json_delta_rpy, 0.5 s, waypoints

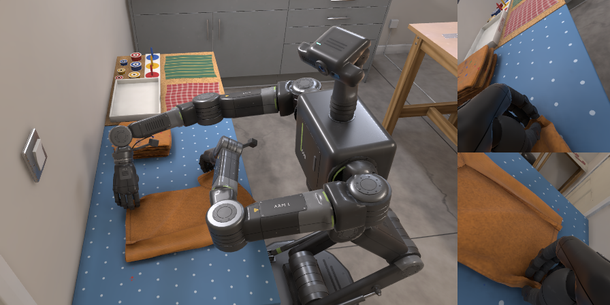R 625 -98 816, 0 1 -100, -7 100 1, 12, tips 15 34 125, 21 60 125, 4 61 125, -12 60 122, -28 62 110. L 338 -203 813, 0 -1 -100, -35 94 -1, 0, tips 17 -48 118, 21 -61 124, 4 -58 123, -13 -59 121, -28 -61 110. Base. Camera 455 707 1714, -13 -74 -66, -99 15 2

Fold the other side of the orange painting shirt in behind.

{"right": {"position": {"x": -0.1, "y": 3.2, "z": -3.4}, "rotation": {"roll": -0.3, "pitch": 0.1, "yaw": 0.0}, "grip": 0.00, "thumb": {"thumb_x": 0.1, "thumb_y": 8.9, "thumb_z": 0.1}, "index": {"index_x": 0.0, "index_y": -9.2, "index_z": 0.1}, "middle": {"middle_x": 0.0, "middle_y": -9.1, "middle_z": -0.1}, "ring": {"ring_x": 0.0, "ring_y": -11.1, "ring_z": -0.8}, "little": {"little_x": -0.3, "little_y": -11.1, "little_z": -0.9}}, "left": {"position": {"x": -1.7, "y": 6.0, "z": -3.5}, "rotation": {"roll": 0.5, "pitch": 0.1, "yaw": 0.0}, "thumb": {"thumb_x": 1.6, "thumb_y": -16.3, "thumb_z": -7.5}, "index": {"index_x": -0.6, "index_y": 18.9, "index_z": -6.3}, "middle": {"middle_x": -0.1, "middle_y": 5.5, "middle_z": -0.6}, "ring": {"ring_x": 0.0, "ring_y": 4.5, "ring_z": 0.0}, "little": {"little_x": 0.6, "little_y": 4.5, "little_z": 0.0}}, "base": {"forward": 0.8, "left": 0.2, "turn_left": 0.0}}
